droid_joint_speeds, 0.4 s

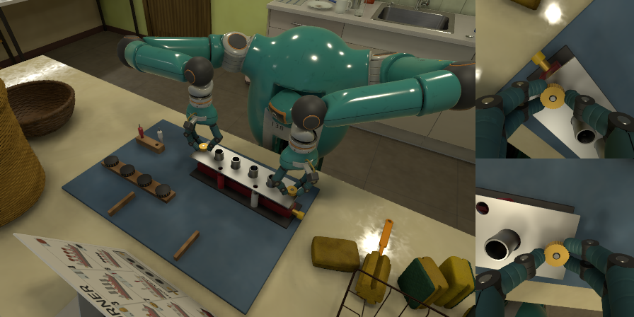R joints 81 79 -50 131 -78 96 -15, 347 -229 113, 0 0 -100, -5 -100 0, 18, tips 0 -18 144, 12 18 146, -12 17 146. L joints 119 48 -93 102 -69 76 14, 434 52 113, -1 -1 -100, 51 -86 0, 18, tips 0 18 145, 12 -17 146, -12 -18 146. Torso joints 468. Base. Camera 970 66 683, -71 -21 -67, -31 95 2

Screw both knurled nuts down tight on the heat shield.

[0.09, 0.02, -0.13, -0.01, 0.00, -0.06, 1.93, 0.97, 0.000, 0.000, 0.000, 0.000, 0.000, 0.000, 0.000, 0.000, 0.000, -0.19, 0.00, 0.24, 0.01, -0.14, 0.16, -1.88, 0.97, 0.000, 0.000, 0.000, 0.000, 0.000, 0.000, 0.000, 0.000, 0.000, 0.002, 0.000, 0.000, 0.000]
